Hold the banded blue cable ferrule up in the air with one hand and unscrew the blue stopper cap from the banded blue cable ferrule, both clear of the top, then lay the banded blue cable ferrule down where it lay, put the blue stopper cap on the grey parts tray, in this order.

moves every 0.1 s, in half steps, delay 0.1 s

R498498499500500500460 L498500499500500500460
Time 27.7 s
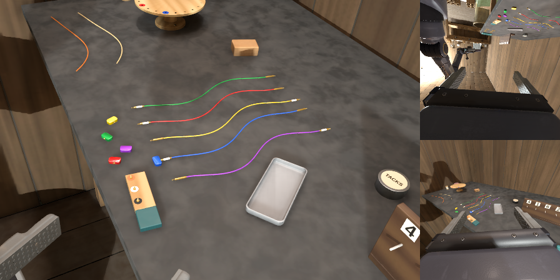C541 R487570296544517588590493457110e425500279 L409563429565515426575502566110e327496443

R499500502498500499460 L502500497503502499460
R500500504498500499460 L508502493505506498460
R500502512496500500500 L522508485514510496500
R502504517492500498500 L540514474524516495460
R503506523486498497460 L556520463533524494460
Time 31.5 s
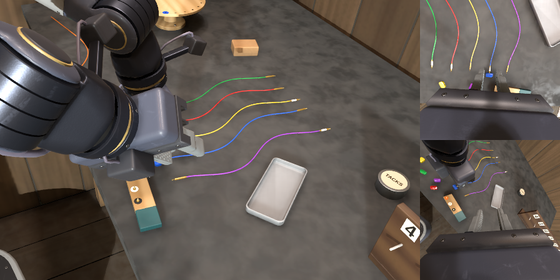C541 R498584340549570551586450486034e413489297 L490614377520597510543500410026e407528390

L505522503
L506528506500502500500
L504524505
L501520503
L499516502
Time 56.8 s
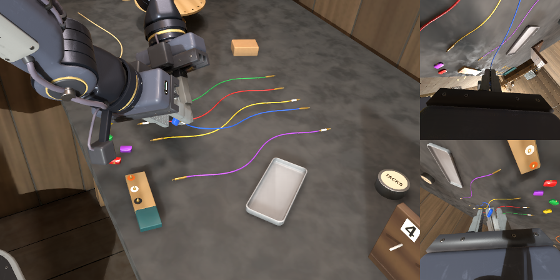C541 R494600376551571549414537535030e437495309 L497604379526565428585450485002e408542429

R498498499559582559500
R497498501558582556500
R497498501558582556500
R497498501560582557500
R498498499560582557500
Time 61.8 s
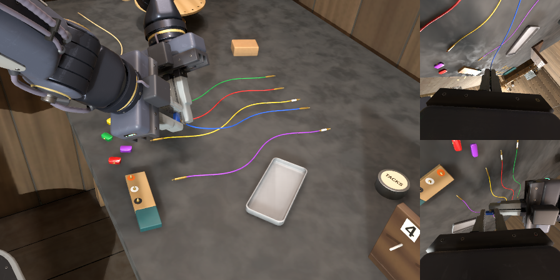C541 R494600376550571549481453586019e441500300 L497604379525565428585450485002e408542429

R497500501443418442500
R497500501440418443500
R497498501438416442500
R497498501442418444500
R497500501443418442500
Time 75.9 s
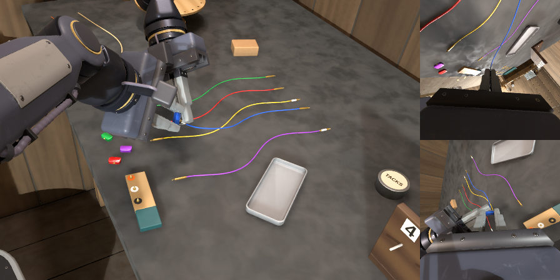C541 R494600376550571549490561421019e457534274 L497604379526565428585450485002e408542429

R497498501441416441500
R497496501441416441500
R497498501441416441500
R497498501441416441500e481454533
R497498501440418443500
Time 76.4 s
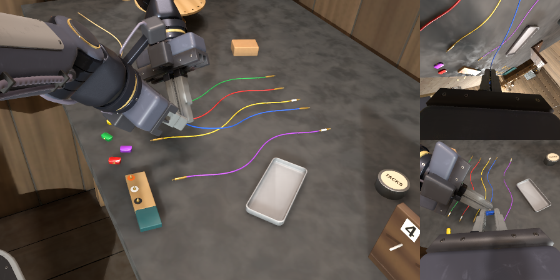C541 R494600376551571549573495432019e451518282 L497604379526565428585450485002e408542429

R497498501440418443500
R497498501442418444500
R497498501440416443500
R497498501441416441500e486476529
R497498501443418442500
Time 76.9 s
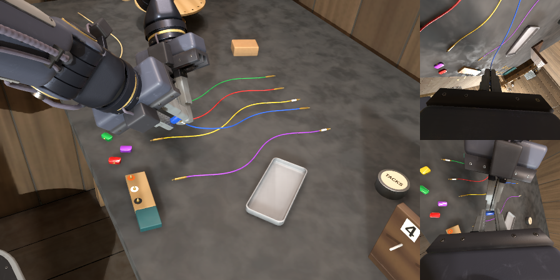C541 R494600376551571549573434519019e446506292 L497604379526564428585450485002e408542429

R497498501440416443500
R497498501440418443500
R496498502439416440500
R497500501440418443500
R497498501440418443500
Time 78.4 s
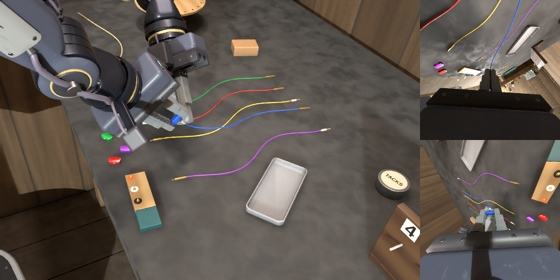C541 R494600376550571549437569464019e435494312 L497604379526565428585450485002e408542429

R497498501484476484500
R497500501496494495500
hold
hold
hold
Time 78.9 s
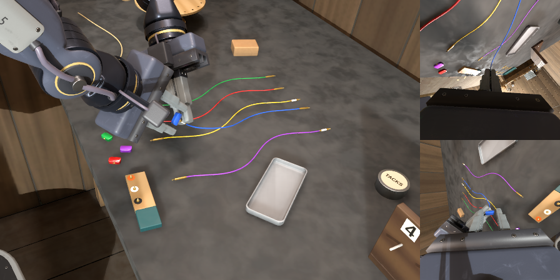C541 R494600376550571549459569441030e435494314 L497604379526565428585450485002e408542429

R498496499502504501500
R498496499512518511500
R497498501527536525500
R497498501542558540500
R497498501554574551500
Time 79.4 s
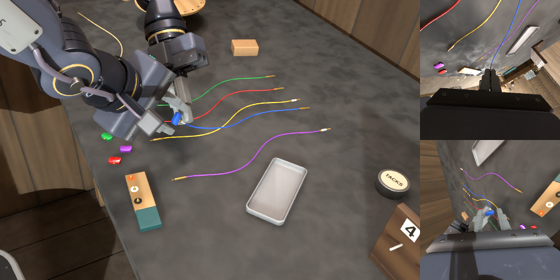C541 R494600376550571549444570455030e435494313 L497604379526564428585450485002e408542429

R497498501558582556500
R498498499557582558500e514512476
R497498501558580556500
R497498501560584557500
R497498501558580556500
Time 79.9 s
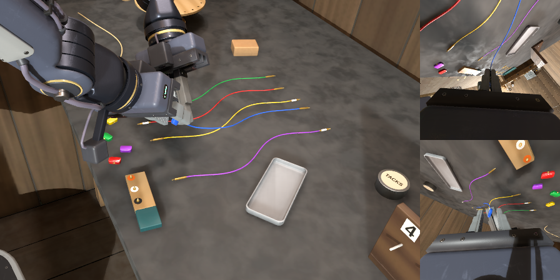C541 R494600376550571549415529545030e438497307 L497604379526565428585450485002e408542429

R497498501560582557500
R498498499560582557500
R497498501560582557500
R497498501560582557500
R497498501558582556500
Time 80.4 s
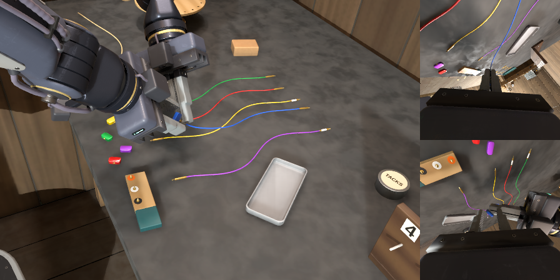C541 R494600376551571549479455587030e441500300 L497604379526565428585450485002e408542429

R497498501558582556500
R497498501560582557500
R498498499560582557500e521532463
R498498499560582557500
R497498501560584557500
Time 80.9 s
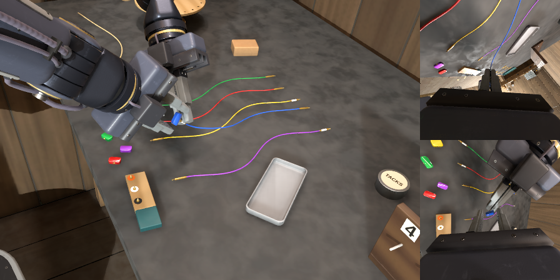C541 R494600376551571549565431532030e445506292 L497604379526564428585450485002e408542429

R497498501558582556500
R497498501560582557500
R497498501558582556500e526552462
R497498501560584557500
R498500499560584557500
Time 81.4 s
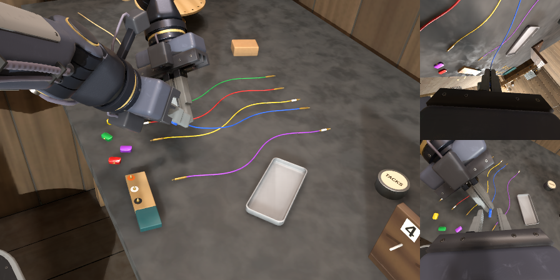C541 R494600376551571549579484441030e451517283 L497604379526564428585450485002e408542429

R497498501560584557500
R497498501560584557500
R497498501562584558500e523570472
R497498501556580555500
R497498501546564544500
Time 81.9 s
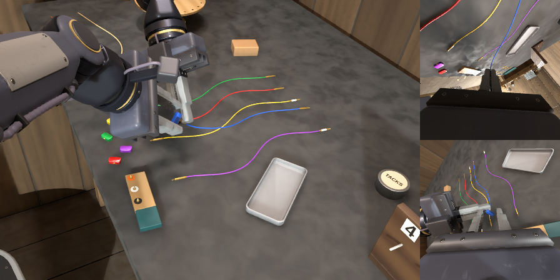C541 R494600376550571549502556417030e457533274 L497604379526564428585450485002e408542429

R497498501534548533500
R497498501518526517500
hold
R497498501
hold
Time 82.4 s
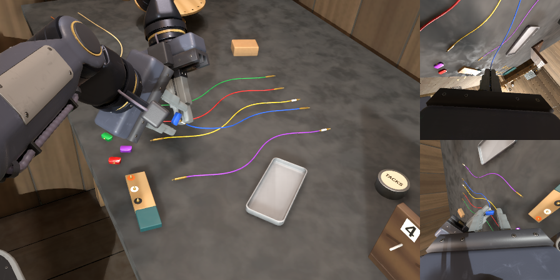C541 R494600376550571549458570441030e459541271 L497604379526564428585450485002e408542429

R497498501500500500486
hold
hold
hold
R498498499498496496500
R498498499487482486500e499494502
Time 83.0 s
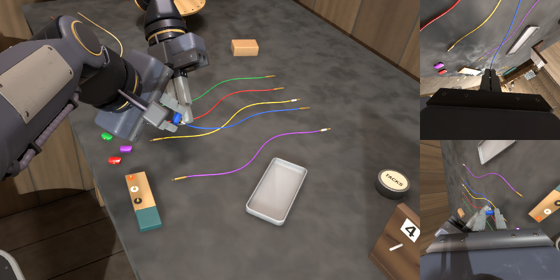C541 R494600376550571549459569441020e459541271 L497604379526565428585450485002e408542429

R498498499474464474495
R497498501458442460500
R497498501446426449500
R497498501441416441500e482440524
R497498501441416441500
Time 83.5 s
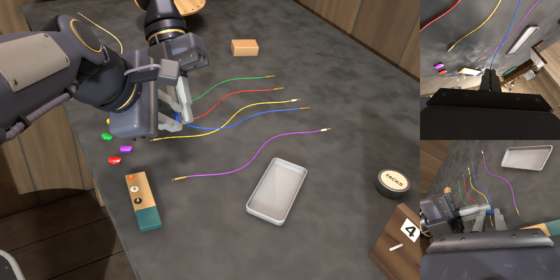C541 R494600376551571548518546413019e456531275 L497604379526564428585449485002e408542429

R498498499441416441500
R497496501439416440500e480446532
R497498501440418443500
R497498501442418444500
R497498501443418442500
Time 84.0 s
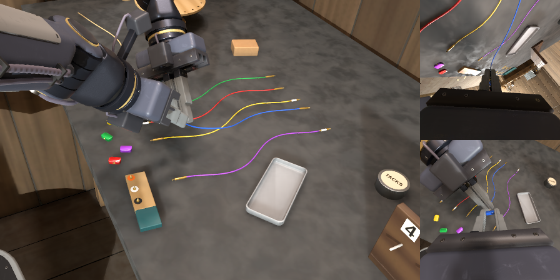C541 R494600376551571549584472453019e450516283 L497604379526565428585450485002e408542429

R497498501443418442500
R497498501440416443500e483468534
R497498501440418443500
R497498501440416443500
R497498501442418444500
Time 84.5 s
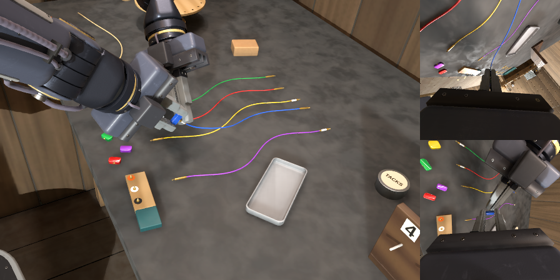C541 R494600376551570549554429545019e445506293 L497604379525565428585450485002e408542429

R496498502441416441500
R497498501440418443500
R497498501442420444500
R497498501441418441500
R496500500441416441500
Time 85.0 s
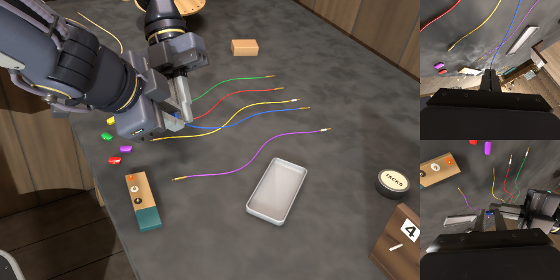C541 R494600376550571550464465586019e440499301 L497604379525564428585450485002e408543429

R497500501438416442500
R497500501440418443500
R497498501441416441500
R498498499442420444500
R497500501440418443500
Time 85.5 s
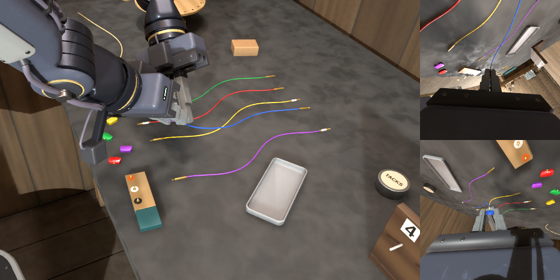C541 R494600376550571550414534538019e437496307 L497604379525565428585450485002e408543429

R497498501441418441500e496496519
R498498499444422445500
R498500499452434455500
R497498501466452467511
R497498501483476481500
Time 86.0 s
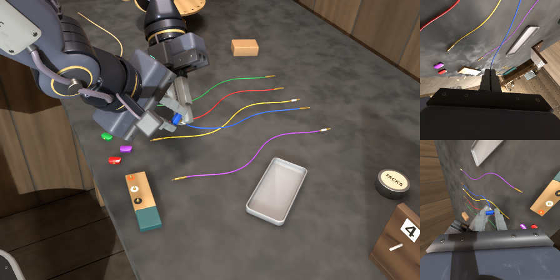C541 R494600376550572549451570447019e435494313 L497604379526565428585450485002e408542429

hold
R497498501500500500500
hold
hold
R497498501503504502500
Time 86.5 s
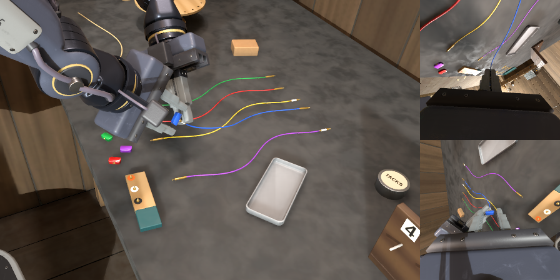C541 R494600376550571549459569441030e435494314 L497604379526564428585450485002e408542429

R497498501514518512500
R498498499525536525500
R498498499542558540500
R497498501554576551500
R498498499558582556500
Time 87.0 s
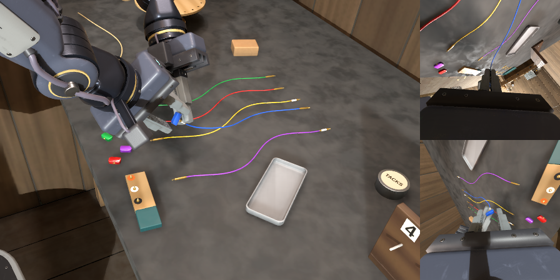C541 R494600376550571549428566479030e436494312 L497604379526564428585450485002e408542429

R497498501558582556500
R497498501560582557500
R497498501560580557500
R497498501560582557500
R497498501558582556500e515516474
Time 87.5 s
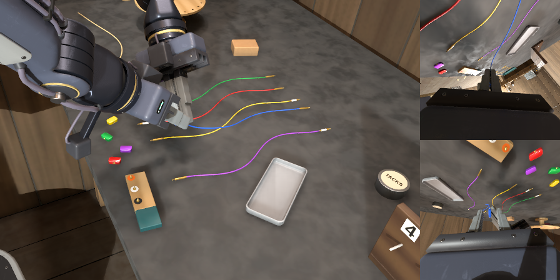C541 R494600376550571549421514560030e438497306 L497604379526564428585450485002e408542429

R497498501558580556500
R498498499560582557500
R497498501558582556500
R497498501558580556500
R497498501562582558500
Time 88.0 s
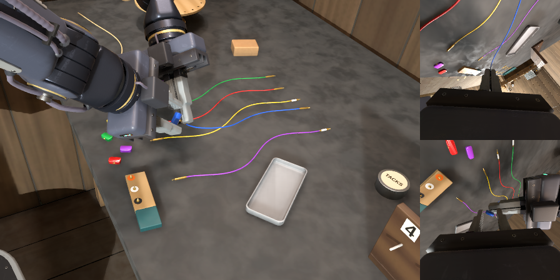C541 R494600376551571549508440579030e442501299 L497604379526564428585450485002e408543429

R498498499558582556500
R497500501560582557500e521530466
R497498501558580556500
R498498499558582556500e522536464
R497498501560584557500
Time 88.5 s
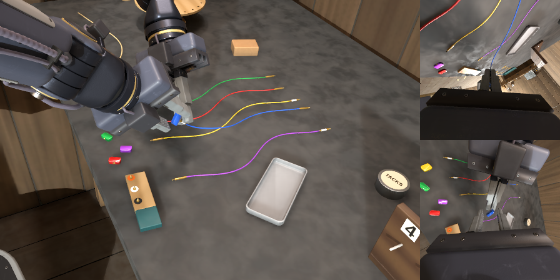C541 R494600376551571549580440503030e446507290 L497604379526565428585450485002e408543429

R498498499560584557500
R497498501560582557500e525550464
R497498501560584557500
R497498501560584557500
R497498501558582556500e525562468
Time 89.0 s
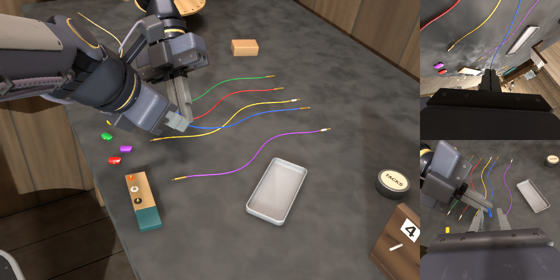C541 R494600376551571549562509422030e452520280 L497604379526565428585450485002e408542429

R497498501558582556500
R499500502558582556500
R497500501558580556500
R497498501548566545500e516560484
R497498501534548533500
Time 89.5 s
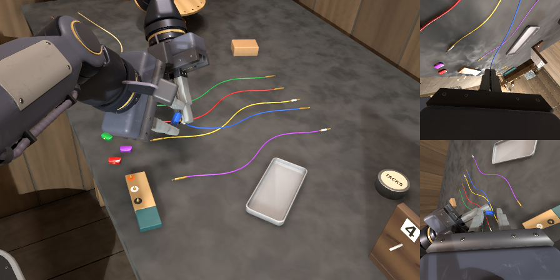C541 R494600376550571549476566428030e458536273 L497604379526565428585450485002e408542429

R497498501516524516500
hold
hold
hold
R497498501501500498486
hold
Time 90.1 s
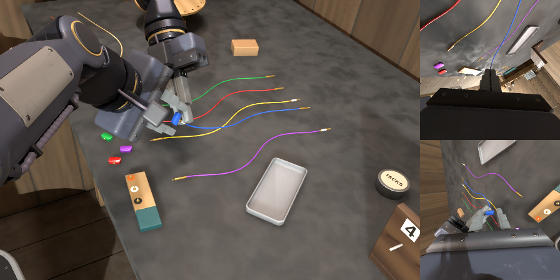C541 R494600376550572549459569441030e459542271 L497604379526565428585450485002e408542429

R498498499500500500500
hold
hold
R497498501
R497498501497498498495
R497498501488482489500
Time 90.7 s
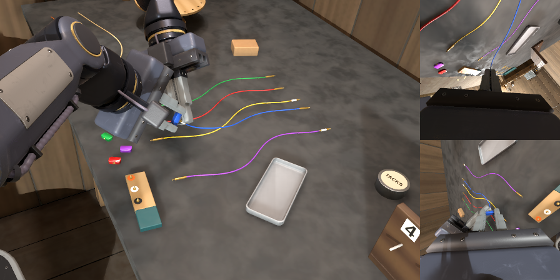C541 R494600376550571549459570441020e459542271 L497604379526565428585450485002e408542429

R497498501475464475500
R497498501460446461500
R497498501450430451500
R497498501445422446500e484444521
R498498499444422445500
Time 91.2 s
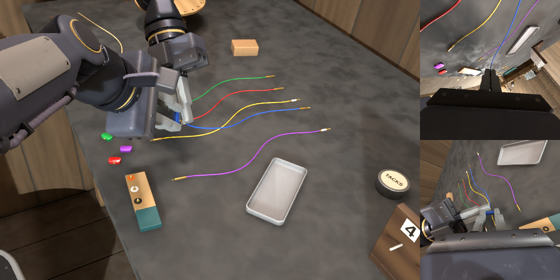C541 R494600376551571549507553415019e457532274 L497604379526564428585450485002e408542429

R497498501442420444500
R497498501444422445500e482450529
R497498501445422446500
R497498501444420445500
R497498501442420444500e481458533
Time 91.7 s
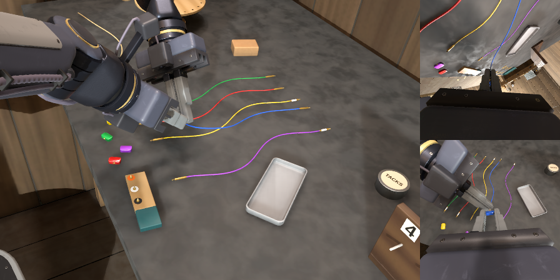C541 R494600376551571549578486439019e451517282 L497604379526565428585450485002e408543429

R497498501442420444500
R497498501444420445500
R497498501444422445500
R497498501444422445500
R497498501443420447500
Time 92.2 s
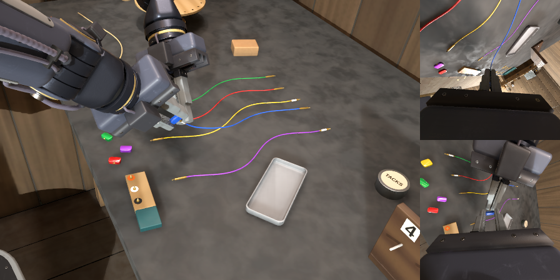C541 R494600376551570549568432526019e445507291 L497604379526565428585450485002e408543429

R497498501441420446500e489480528
R497498501442420444500
R497500501444420445500
R497498501444420445500
R497498501444422445500
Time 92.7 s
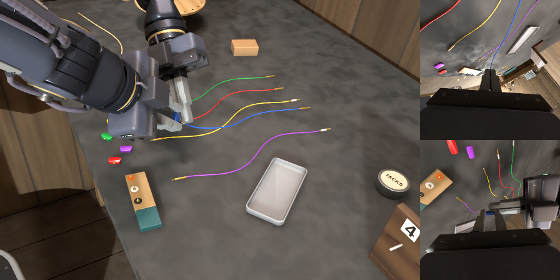C541 R494600376551571549487450585019e442501299 L497604379525565428585450485002e408543429

R497498501445424446500
R497500501456436457500
R497498501468456468511
R497498501482478483500
hold
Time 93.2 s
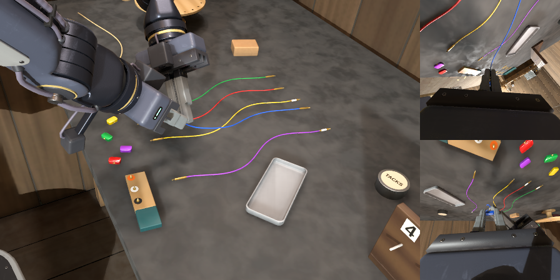C541 R494600376550571550426506567019e439498304 L497604379525565428585450485002e408542429

hold
hold
hold
R498498499503502502500
R498498499514518512500
